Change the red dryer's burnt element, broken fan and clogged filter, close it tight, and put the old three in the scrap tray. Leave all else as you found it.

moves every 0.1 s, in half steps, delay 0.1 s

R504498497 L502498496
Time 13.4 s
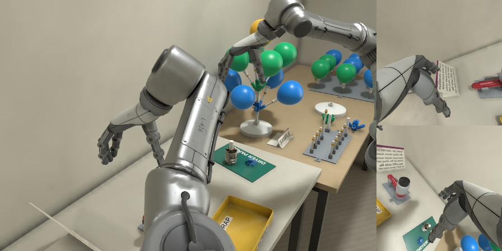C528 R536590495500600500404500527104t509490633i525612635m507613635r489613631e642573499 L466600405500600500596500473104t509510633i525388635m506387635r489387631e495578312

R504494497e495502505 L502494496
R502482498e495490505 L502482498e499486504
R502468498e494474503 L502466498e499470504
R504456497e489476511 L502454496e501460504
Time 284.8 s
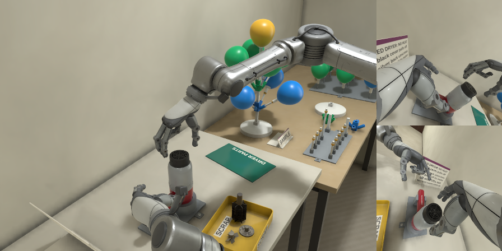C528 R488625459500600499408500460086t510500634i526603635m506603636r489544570e592567505 L475636422526534590596500472061t510501634i516396635m506453580r489456571e515639288

R591464528m500499500r500500501e573472542 L498456482
R603476531 L500462484
R603480531 L502468486
R597488529500500498500 L499482492
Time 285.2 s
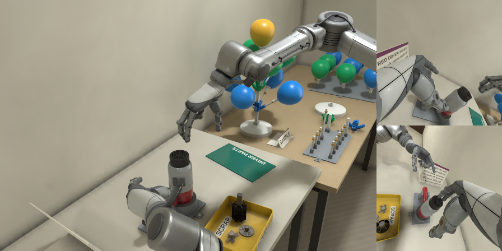C528 R509617466499600500408499460089t510498634i526604635m506604636r489544571e613559515 L474627418526534590596500472061t510501634i516396635m506453580r489456571e512630283

R585498525
R556518517
R527530508
R510522503
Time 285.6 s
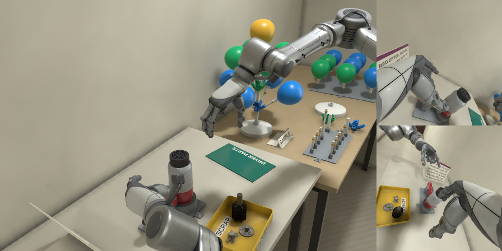C528 R522619469499600500408499460089t510498634i526604635m506604636r489544571e623560519 L474626418527534590596500472061t510501634i516396635m506453580r489456571e512629283

R504508501
Re496494498 L504498499
hold
hold
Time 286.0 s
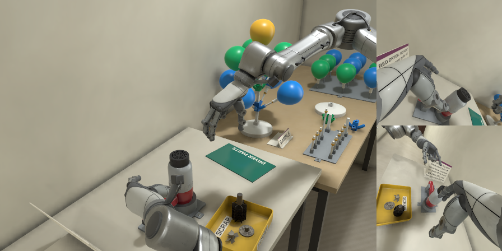C528 R522621470500600500408500460089t510498634i526604635m506604636r489544571e624560520 L474627417527534590596500472061t510501634i516396635m506453580r489456571e512629283

hold
L502498500
hold
hold
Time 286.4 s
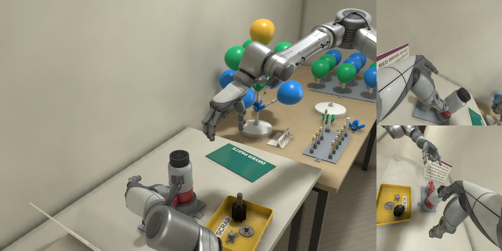C528 R522621470500600500408500460089t510498634i526604635m506604636r489544571e624560519 L474627418527534590596500472061t510501634i516396635m506453580r489456571e512629283

hold
hold
hold
hold
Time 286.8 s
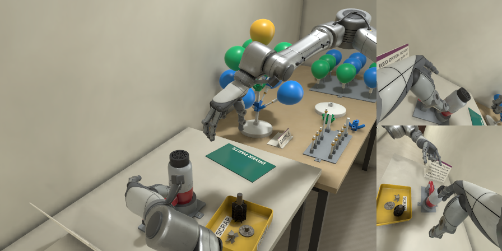C528 R522621470500600500408500460089t510498634i526604635m506604636r489544571e624560519 L474627417527534590596500472061t510501634i516396635m506453580r489456571e512629282

hold
hold
hold
hold
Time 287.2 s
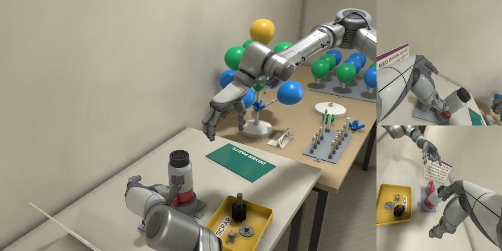C528 R522621470500600500408500460089t510498634i526604635m506604636r489544571e624560519 L474627417527534590596500472061t510501634i516396635m506453580r489456571e512629282

done
